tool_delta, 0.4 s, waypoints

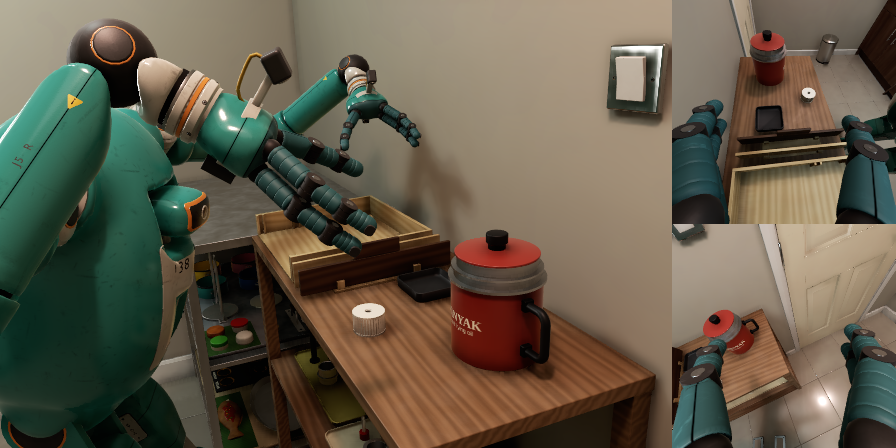R 4 138 511, 82 57 7, -2 16 -99, 126, tips 0 -75 146, 12 74 147, -12 74 147. L 75 199 1142, 17 56 -81, -98 0 -21, 126, tips 0 75 145, 12 -74 147, -12 -74 147. Camera 479, -2 31 95, 100 7 0

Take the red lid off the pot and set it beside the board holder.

R498500504499499500500 L495499504499500499500
